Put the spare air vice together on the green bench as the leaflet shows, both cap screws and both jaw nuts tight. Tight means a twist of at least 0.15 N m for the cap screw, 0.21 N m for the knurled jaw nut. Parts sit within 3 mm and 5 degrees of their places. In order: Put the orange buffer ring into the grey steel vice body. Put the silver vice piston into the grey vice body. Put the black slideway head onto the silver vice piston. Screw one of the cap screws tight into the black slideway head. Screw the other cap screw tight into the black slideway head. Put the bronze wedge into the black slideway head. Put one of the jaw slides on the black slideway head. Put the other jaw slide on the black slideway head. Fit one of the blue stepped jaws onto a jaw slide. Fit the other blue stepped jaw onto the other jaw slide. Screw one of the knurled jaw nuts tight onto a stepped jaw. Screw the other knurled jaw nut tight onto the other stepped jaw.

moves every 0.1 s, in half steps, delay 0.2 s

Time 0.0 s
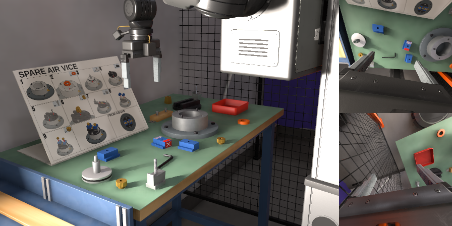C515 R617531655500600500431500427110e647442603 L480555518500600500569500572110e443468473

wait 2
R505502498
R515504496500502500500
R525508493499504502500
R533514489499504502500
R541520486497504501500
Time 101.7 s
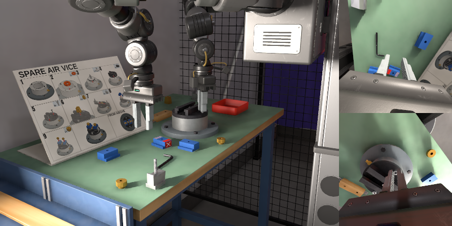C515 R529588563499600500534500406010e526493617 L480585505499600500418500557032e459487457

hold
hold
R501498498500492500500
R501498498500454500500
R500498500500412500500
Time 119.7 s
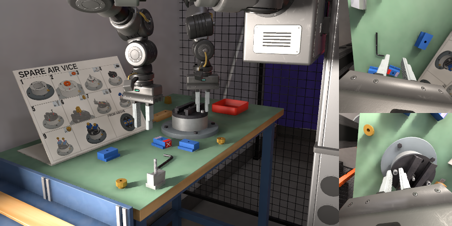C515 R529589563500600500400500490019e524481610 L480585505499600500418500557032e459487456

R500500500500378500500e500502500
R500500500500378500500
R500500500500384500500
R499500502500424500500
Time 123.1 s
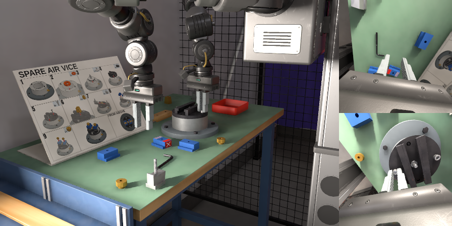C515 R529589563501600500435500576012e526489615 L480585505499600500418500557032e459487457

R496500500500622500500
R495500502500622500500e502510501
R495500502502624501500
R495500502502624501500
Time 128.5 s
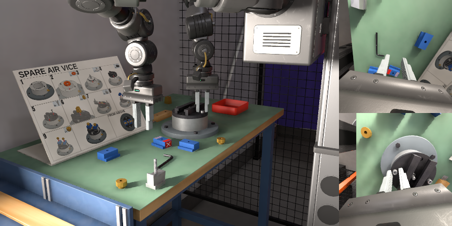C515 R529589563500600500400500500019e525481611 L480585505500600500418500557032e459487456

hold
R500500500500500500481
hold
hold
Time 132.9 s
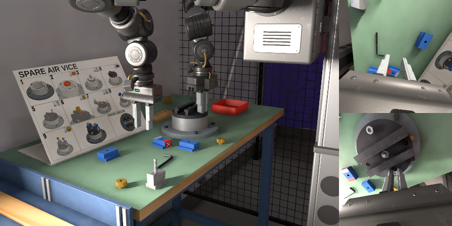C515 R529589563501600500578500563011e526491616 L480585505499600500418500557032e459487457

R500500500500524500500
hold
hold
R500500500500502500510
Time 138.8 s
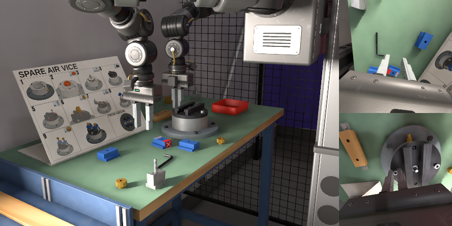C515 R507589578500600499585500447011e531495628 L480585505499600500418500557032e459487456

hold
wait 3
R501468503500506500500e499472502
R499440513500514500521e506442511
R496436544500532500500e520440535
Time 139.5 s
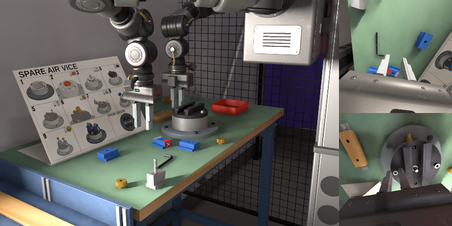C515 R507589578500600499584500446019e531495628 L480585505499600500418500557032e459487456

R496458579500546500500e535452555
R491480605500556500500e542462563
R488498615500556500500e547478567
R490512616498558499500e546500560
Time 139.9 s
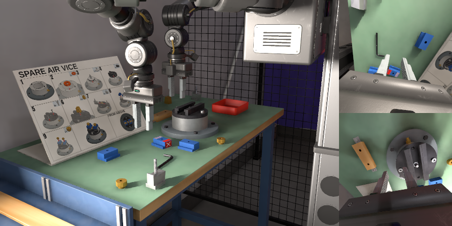C515 R506579585500600500573500432040e535486633 L480585505500600500418500557032e459487457

R489514613500556500500e547512558
R489512613500558500500e546514553
R489516613500556500500e544518548
R488514615500558500500e540514542
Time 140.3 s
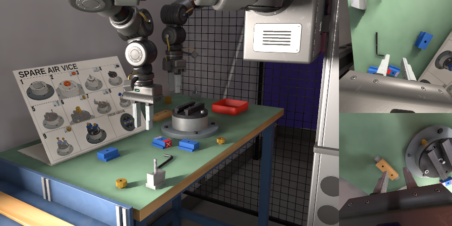C515 R504580607499600499542500409040e544483645 L480585506499600500418500557032e459487457

R490516616500558500500
R488512615500558500500
R490514611503556499500
R490514611503556499500
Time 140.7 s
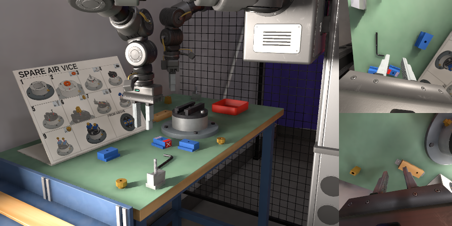C515 R502583629500600499505499400040e552487654 L480585505499600500418500557032e459487457

R489514613502556501500
R490518611500556500500
R489522604500554500500
R491534586502548501500
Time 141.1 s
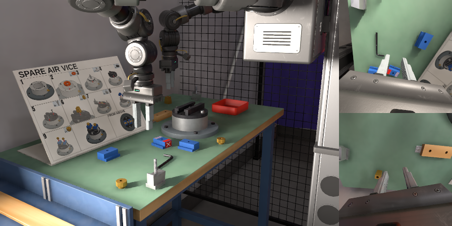C515 R500586651500600500467500406040e555491657 L480585505499600500418500557032e459487457

R492542567502542501500
R496544540502530501500
R496538518502522501500
R498524504502512501500
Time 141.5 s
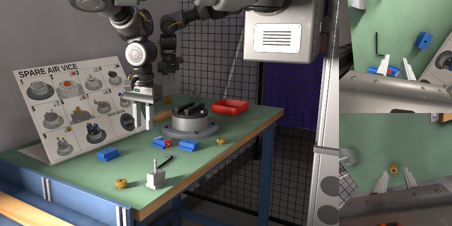C515 R499592669500600499438500422040e553498654 L480585506499600500418500557032e459487457

R500510500
hold
R500500500
hold
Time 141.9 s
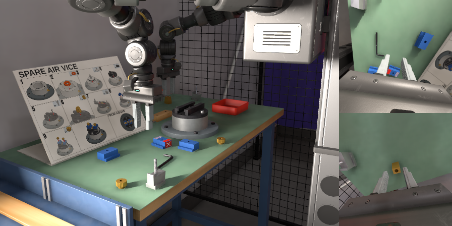C515 R499597671500600500430500428040e551502652 L480585505499600500418500557032e459487457

hold
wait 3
R498510499500496500500
R496522500500494500500
R496530500500494500500
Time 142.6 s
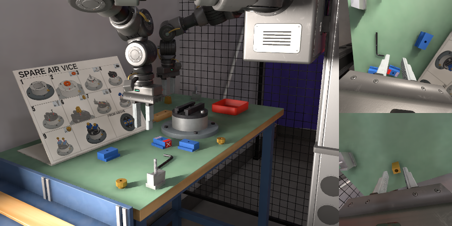C515 R499597671500600500430500428040e551502652 L480585505499600500418500557032e459487457

R497526501
R498518499
R500510500
hold
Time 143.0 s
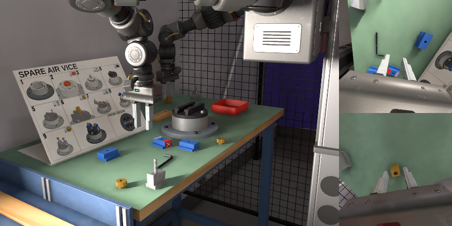C515 R498602671500600500433500426040e549506650 L480585505500600500418500557032e459487457

hold
hold
R500500500500500500460
hold
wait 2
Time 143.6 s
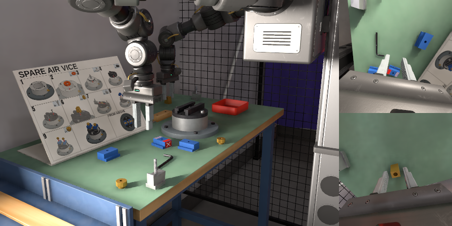C515 R498603671500600500433500426040e549507649 L480585505499600500418500557032e459487457

hold
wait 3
R501466498500492500500
R502434495500482500500
R504408482500472500500
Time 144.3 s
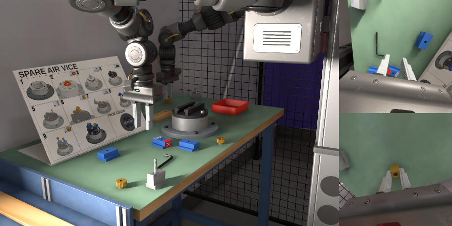C515 R498603671500600500433500426022e549507649 L480585505499600500418500557032e459487457

R511410461498464499500
R512422438498458499500
R515442421500456500500
R519464408500456500500
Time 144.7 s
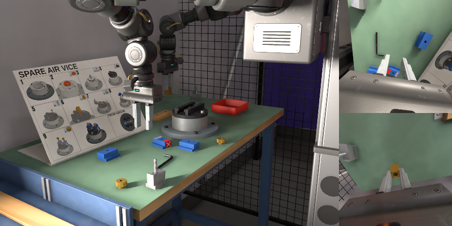C515 R498589668500600500446500416022e554496655 L480585506500600500418500557032e459487457

R521478402498456499500
R520484400498456499500e501480498
R520488400498458499500e488464488
R521490398499458497500e481464483
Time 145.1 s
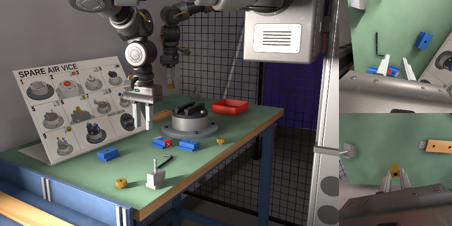C515 R502580652499600500472500404022e558489659 L480585505500600500418500557032e459487457

R522488396499456497500
R521490398500456500500
R520488400500458500500
R522490400500458500500
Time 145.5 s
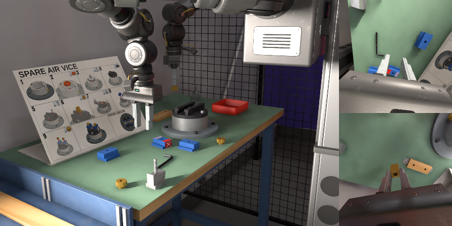C515 R506578632500600500501500400022e555484656 L480585505500600500418500557032e459487456

R521490398498456499500
R521488398498456499500e459488455
R521488398500458500500e455486449
R520488400500458500500e455484447
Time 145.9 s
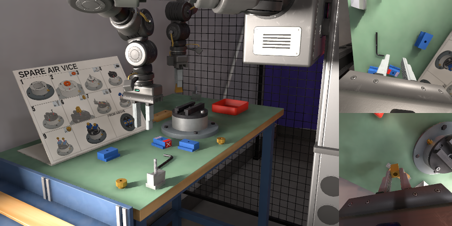C515 R509576613500600500530500404022e549482651 L480585506499600500418500557032e459487456

R520490400500458500500
R521490402498458499500
R522490400498456499500
R520498406500458500500
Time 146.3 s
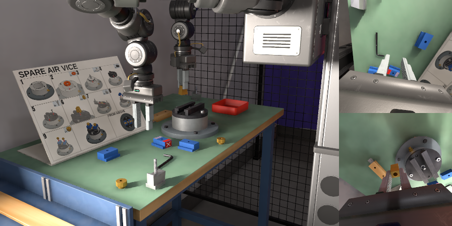C515 R513574593500600500555501417022e541480641 L480585505500600500418500557032e459487456

R518506416500464500500
R513518436500470500500
R508524462500478500500
R504520486500488500500
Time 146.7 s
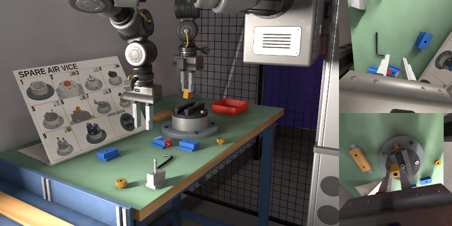C515 R517574575500600500576500435022e532480628 L480585505499600500418500557032e459487456

R502508496
hold
hold
hold
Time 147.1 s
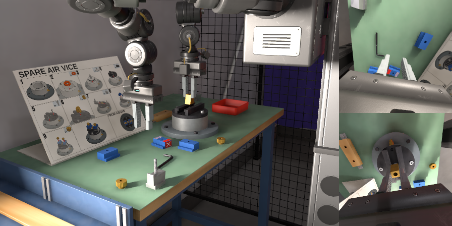C515 R518578570500600500582500443022e530483624 L480585505500600500418500557032e459487456

hold
hold
hold
hold
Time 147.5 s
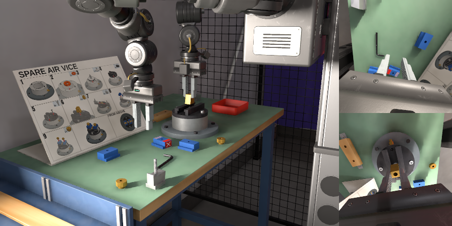C515 R518577570500600500582500443022e530483624 L480585505500600500418500557032e459487456

hold
R500500500
R500504500
R501508498
R503510499
R503510499
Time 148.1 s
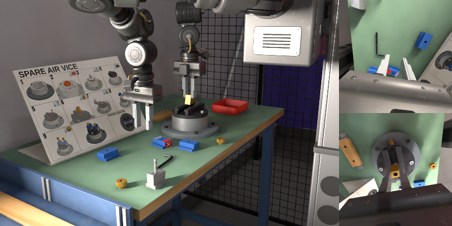C515 R518578570500600500582500443022e530483624 L480585505499600500418500557032e459487456

R500510500
R500510500
R500510500
R502510501
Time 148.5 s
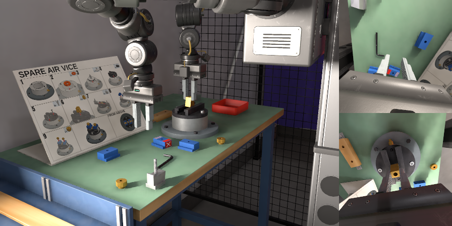C515 R518580570500600500582500443022e529485623 L480585505499600500418500557032e459487456

R502510501
R500510500
R500510500
R500510500
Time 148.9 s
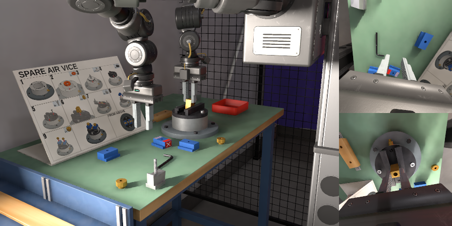C515 R518582570500600500582500443022e529486623 L480585505500600500418500557032e459487456

R500510500
R500510500
hold
R500498500
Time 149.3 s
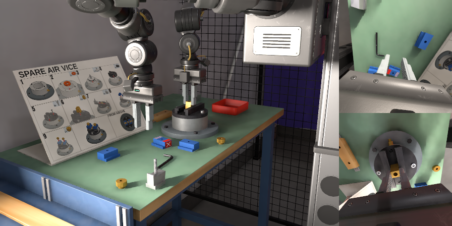C515 R518584570500600500582500443022e529488623 L480585505499600500418500557032e459487456

hold
hold
hold
hold
hold
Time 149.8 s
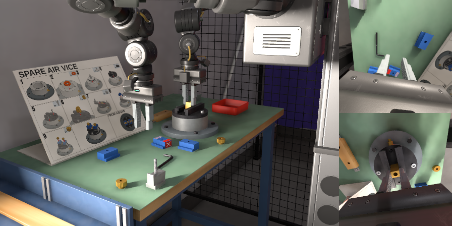C515 R518584570500600500582500443022e529489623 L480585505499600500418500557032e459487456

R502500501500500500510
hold
hold
R500500500
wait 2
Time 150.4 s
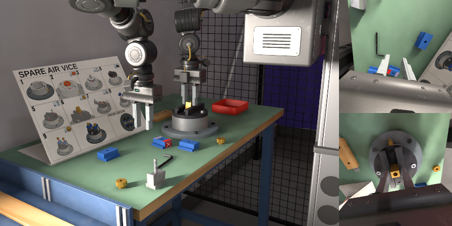C515 R518584570500600500582500443032e529489623 L480585505499600500418500557032e459487456

R501468507500494500500
R504440521500488500508
R507438558500478500500
R514462592499470497500
R517486615498466499500
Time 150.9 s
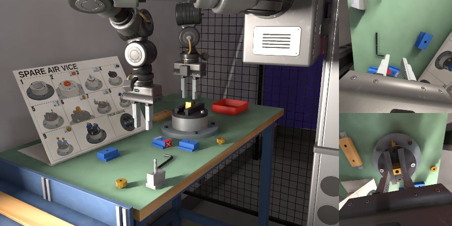C515 R518577573500600500585500447036e530484625 L480585505500600500418500557032e459487456

R516502623500464500500e571488597
R517508624500464500500e576492591
R516508621500464500500e579496583
R517508619500464500500e581500578
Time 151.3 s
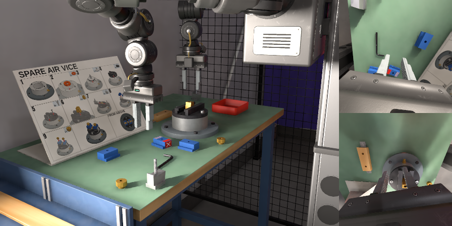C515 R521575594500600500595500468040e542479642 L480585506499600500418500557032e459487456

R516510621502464501500e579500568
R516510623502464501500e577500558
R516510623500464500500
R516510621500464500500
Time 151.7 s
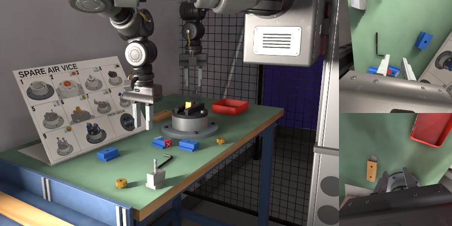C515 R525576617500600500600500491040e557479657 L480585505499600500418500557032e459487456

R519508620500464500500
R519510620502464501500
R516508621502462501500e555496524
R516510621502462501500
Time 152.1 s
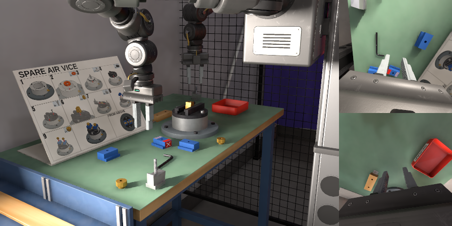C515 R528578641500600499599500515040e572480667 L480585505499600500418500557032e459487456

R515508620502464501500e543506517
R515510618500464500500e538520517
R514512616500466500500
R513516604502468501500
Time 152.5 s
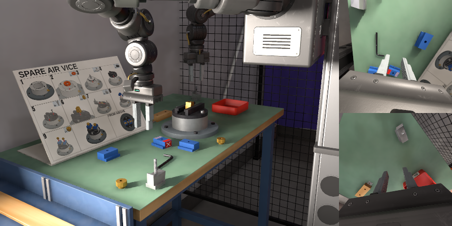C515 R531580664500600500592500539040e583480671 L480585505499600500418500557032e459487456

R512524586503472499500e508528506
R507528558502478501500
R505532533502486501500
R502522514502492501500
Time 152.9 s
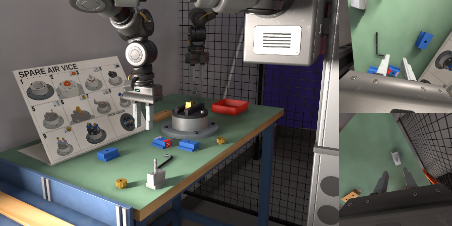C515 R534584683501600500582500557040e586484673 L480585506499600500418500557032e459487456

hold
hold
hold
hold
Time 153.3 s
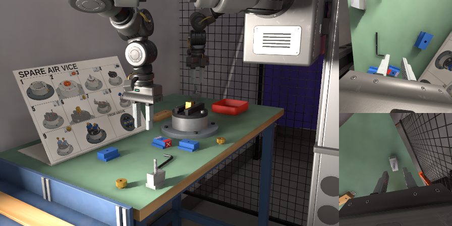C515 R534588686500600500579500561040e586488673 L480585505499600500418500557032e459487456

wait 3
R496518500500502500500
R491538500500506500500
R492558499
R494562499
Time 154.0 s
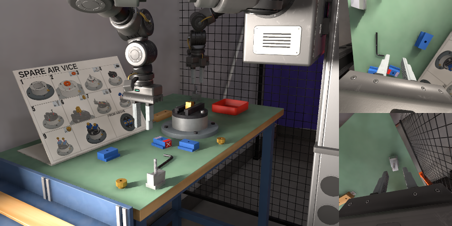C515 R534588686500600501580500560040e586488673 L480585505499600500418500557032e459487456

R498554499
R500540500
R501524498
R501514498
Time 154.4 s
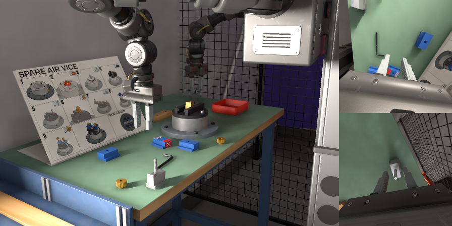C515 R533599686501600500581499558040e582495672 L480585506500600500418500557032e459487456

hold
hold
hold
R500498500500500500460
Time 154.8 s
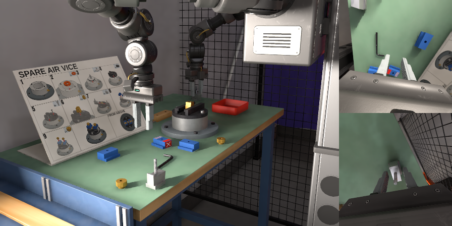C515 R533603686500600500581499559040e581498671 L480585505499600500418500557032e459487456

hold
hold
hold
R500500500
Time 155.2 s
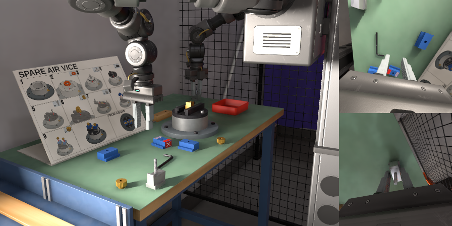C515 R533603686500600500581499559022e581498671 L480585505499600500418500557032e459487456

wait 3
R501466498500506500500
R501430494500514500500
R499400473499526502500
R500398445498534499500
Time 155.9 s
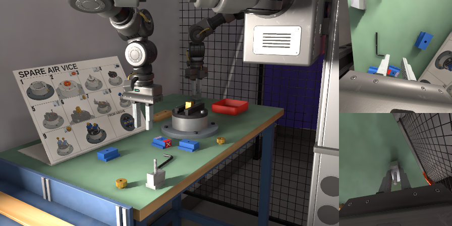C515 R533600686500600501582499557021e582497672 L480585506500600500418500557032e459487456

R499416414500540500500e518456504
R500442393500540500500e508466501
R499468379498540499500
R498478377498540499500
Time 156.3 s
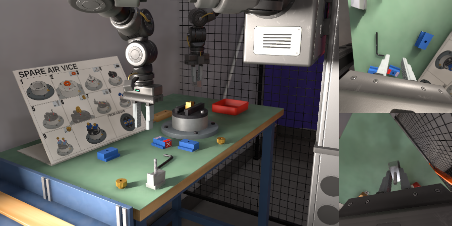C515 R533583675500600501593500536021e587487674 L480585505499600500418500557032e459487456

R498488372498540499500
R499486373500540500500
R498486370498540499500e444490478
R498484372498540499500e431472467
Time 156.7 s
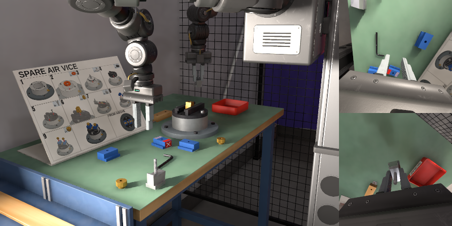C515 R532579651500600500599500511021e584485673 L480585506500600500418500557032e459487456

R499484373498540499500e422472459
R499484373500540500500e419484455
R499486373500540500500e412494446
R499486373498540499500e407482433
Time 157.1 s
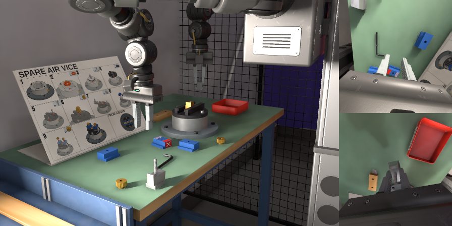C515 R532576627500600500599500484021e572482667 L480585505499600500418500557032e459487456

R499486375498540499500e403470418
R499492379500540500500e405478412
R499510394500536500500e417502420
R501526419498530499500
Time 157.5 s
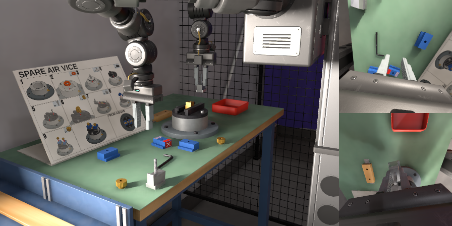C515 R531574603500600500591500458021e554479655 L480585506499600500418500557032e459487456

R500538456498520499500
R501540483
R501526498
hold
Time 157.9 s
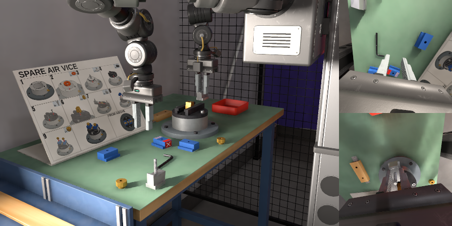C515 R531579589500600500582500443021e541482642 L480585505500600500418500557032e459487456

hold
hold
hold
hold
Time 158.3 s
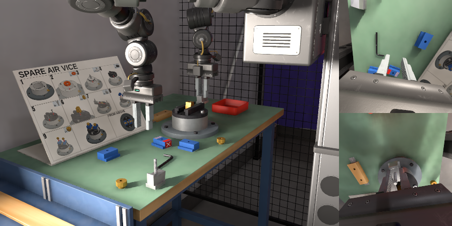C515 R531582589500600500582500443021e541485642 L480585505499600500418500557032e459487456

R501498503
hold
hold
hold
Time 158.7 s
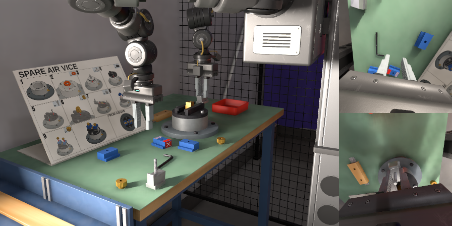C515 R531582589500600500582500443021e541485642 L480585506500600500418500557032e459487456

R499502497
R497506497
R496508494
R494508493502502501500
R495506491
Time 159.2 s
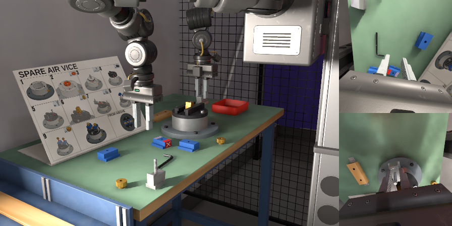C515 R531583589500600500582500443021e541486642 L480585505499600500418500557032e459487456

R495506491
R495502491
R495500491
R495500491
